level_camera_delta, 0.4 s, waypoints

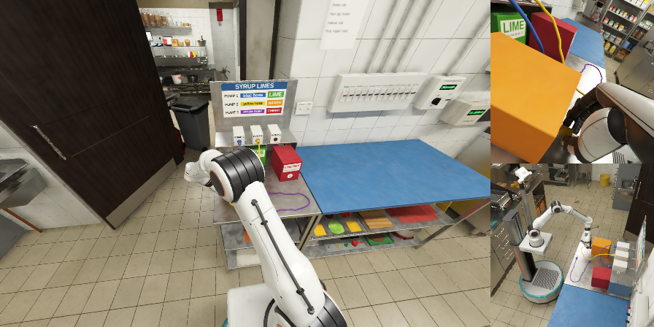R -94 740 608, -3 98 20, 100 2 5, 13, tips 22 49 176, 34 85 178, 9 82 177, -14 58 83, -30 58 75. Base. Camera 795, 0 64 77, 100 0 0

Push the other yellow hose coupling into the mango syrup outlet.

R503500506498500526487t503529489i497483493m499488494r499503497l500502497 B500500500
